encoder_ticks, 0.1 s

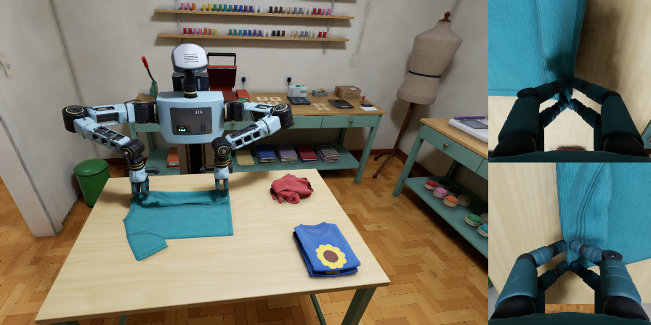R joints 107 65 -116 129 89 -78 63, 374 -224 50, 0 0 -100, 100 -1 0, 0, tips 18 -10 128, 19 6 127, -19 8 128, -19 -8 129. L joints 107 42 -114 122 94 -73 76, 385 124 50, 1 0 -100, -100 1 -1, 0, tips 18 9 129, 19 -7 128, -19 -9 128, -19 7 128. Torso joints 619. Base. Camera 1333 63 788, -84 14 -53, 14 99 4
3267,2786,732,3512,3062,1165,2765,0,18,-10,128,19,6,127,-19,8,128,-19,-8,129,3264,2525,746,3432,3113,1223,2912,0,18,9,129,19,-7,128,-19,-9,128,-19,7,128,619,0,0,2048

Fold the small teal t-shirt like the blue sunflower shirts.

3245,2818,707,3574,2990,1189,2807,0,18,10,117,19,-22,107,-19,-24,106,-19,24,105,3251,2536,718,3500,3034,1252,2985,0,18,-12,117,19,23,107,-19,24,105,-19,-25,105,619,0,0,2048
